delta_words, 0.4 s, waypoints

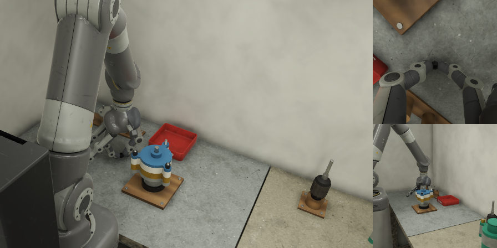R -117 825 971, 0 100 -1, -90 0 -43, 8, tips 0 -16 175, 30 126 155, 0 15 178, -30 126 155. Camera 853, 7 58 81, 99 -11 0

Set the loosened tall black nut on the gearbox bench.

R down 4 near 1 tipaway 0 close 8t500500501i500499501m500499500r500500500
